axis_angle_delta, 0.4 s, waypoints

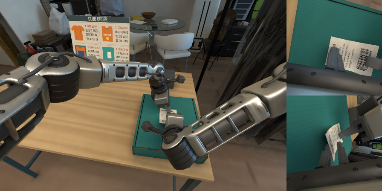R 423 -104 902, 81 -11 -57, 57 -8 82, 17. L 504 -113 882, -5 -37 -93, -99 13 0, 0. Base. Head 0 42. Camera 123 0 1308, 74 0 -67, 0 -100 0

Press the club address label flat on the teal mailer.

right position: -0.7 0.0 0.7; rotation: 0.03 1.00 -0.01 1.0; gripper: 1.6
left position: 0.0 0.0 -0.3
base: 0.0 0.0 0.0
head: 0.0 0.1
